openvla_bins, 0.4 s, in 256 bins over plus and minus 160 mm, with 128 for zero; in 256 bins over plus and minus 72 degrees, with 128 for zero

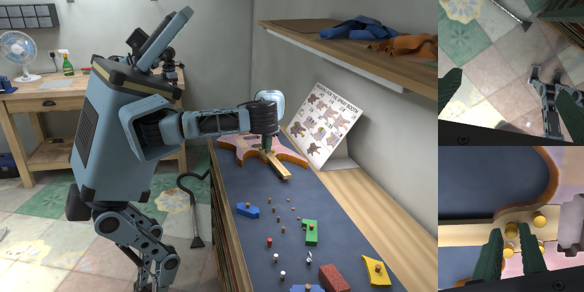R 205 8 1338, 3 89 46, -44 -40 80, 20. L -262 -293 1701, 3 88 47, 50 39 -77, 110. Base. Camera 711, -2 -89 -46

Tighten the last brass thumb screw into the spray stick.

128 132 130 127 78 102 46 128 128 128 128 128 128 255 128 128 128
